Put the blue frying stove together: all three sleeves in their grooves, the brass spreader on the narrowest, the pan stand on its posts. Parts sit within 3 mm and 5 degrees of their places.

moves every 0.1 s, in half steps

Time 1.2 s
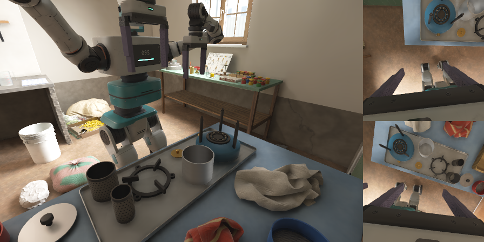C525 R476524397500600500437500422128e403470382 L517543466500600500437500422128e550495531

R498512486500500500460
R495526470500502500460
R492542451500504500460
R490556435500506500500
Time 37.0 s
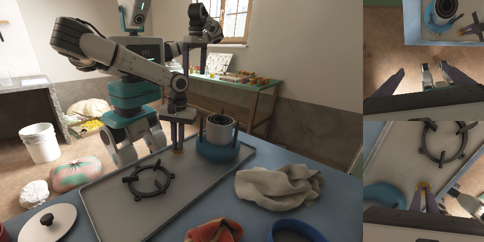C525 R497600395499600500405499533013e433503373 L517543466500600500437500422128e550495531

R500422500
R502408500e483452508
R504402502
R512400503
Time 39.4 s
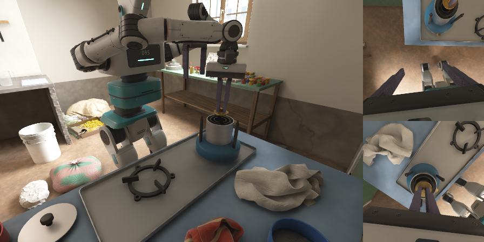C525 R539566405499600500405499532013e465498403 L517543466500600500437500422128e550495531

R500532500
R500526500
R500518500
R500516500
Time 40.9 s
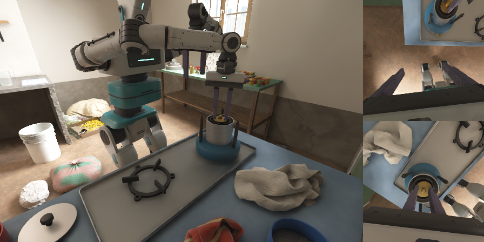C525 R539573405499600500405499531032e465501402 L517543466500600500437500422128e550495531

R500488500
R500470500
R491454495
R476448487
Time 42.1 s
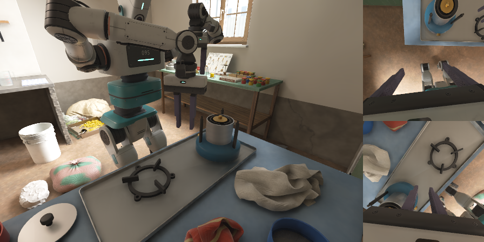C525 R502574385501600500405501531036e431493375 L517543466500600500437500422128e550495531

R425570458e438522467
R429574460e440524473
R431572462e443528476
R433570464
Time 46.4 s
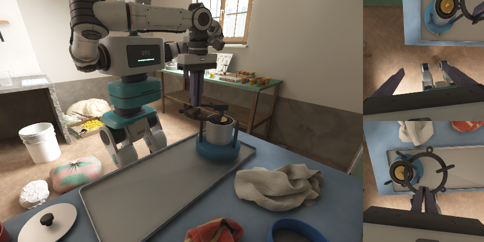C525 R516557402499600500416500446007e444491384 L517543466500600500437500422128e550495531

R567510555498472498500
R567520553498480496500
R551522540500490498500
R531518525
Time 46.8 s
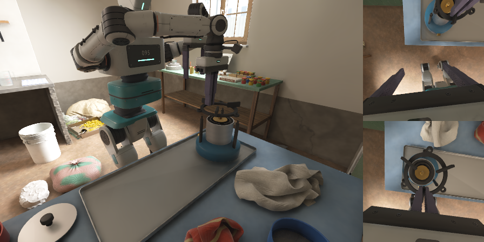C525 R530561413499600500425500433007e457495394 L517543466500600500437500422128e550495531

R513510509
R504502502
R500498500498500498500
hold
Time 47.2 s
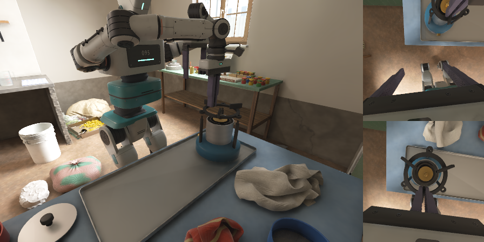C525 R532563414500600500425500434007e459496396 L517543466500600500437500422128e550495531

hold
hold
hold
R502508498500500498500
R502518498
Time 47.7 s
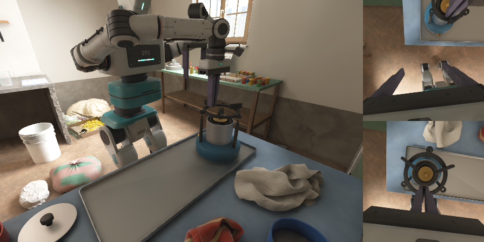C525 R532563414500600500425500434007e459496395 L517543466500600500437500422128e550495531

R500520500
R500516500
R500514500
R500512500
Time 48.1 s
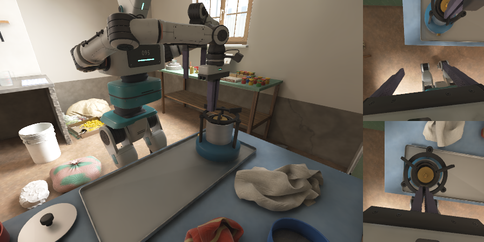C525 R532568414500600500425500434007e459498395 L517543466500600500437500422128e550495531

R500506500
hold
hold
R500500500500500500520
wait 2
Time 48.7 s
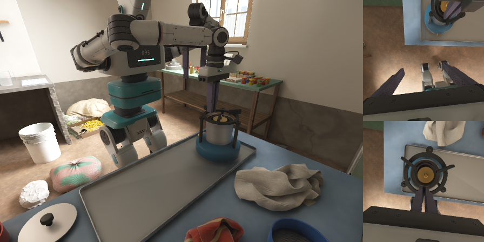C525 R532569414500600500425500434007e459499395 L517543466500600500437500422128e550495531

hold
hold
hold
R500492500
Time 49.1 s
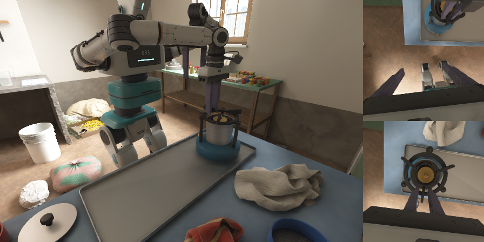C525 R532569414500600500425500434027e459499395 L517543466500600500437500422128e550495531

R500476500
R498452498e495472507
R493434495e489462507
R478432486
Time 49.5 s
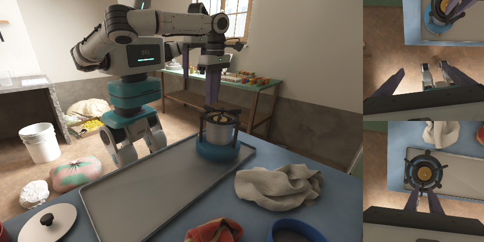C525 R531557413501600500425500433027e458493396 L517543466500600500437500422128e550495531

R461446472
R443464456
R425480444
R421492441
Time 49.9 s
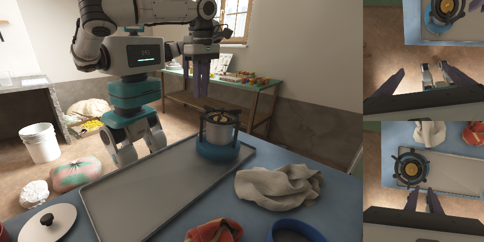C525 R517550403501600500425500434027e446488386 L517543466500600500437500422128e550495531

R423500443
R436504453
R456502469
R476500483e475496491
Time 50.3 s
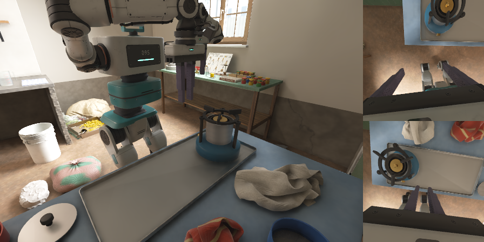C525 R504550394501600500425501434027e432489377 L517543466500600500437500422128e550495531

R491500493
hold
hold
hold
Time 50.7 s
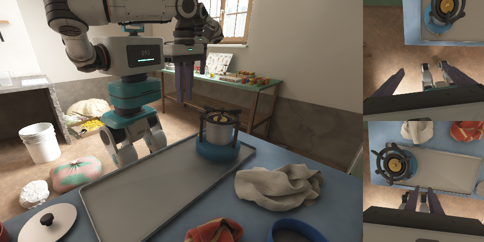C525 R504550394500600500425500434027e430488377 L517543466500600500437500422128e550495531

hold
hold
hold
hold
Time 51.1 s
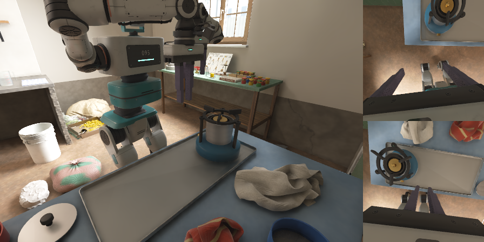C525 R504550394500600500425500434027e431488377 L517543466500600500437500422128e550495531

hold
hold
hold
hold
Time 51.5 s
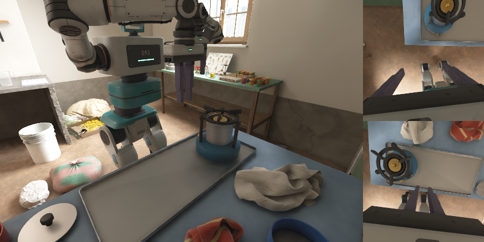C525 R504550394500600500425500434027e431488377 L517543466500600500437500422128e550495531

done
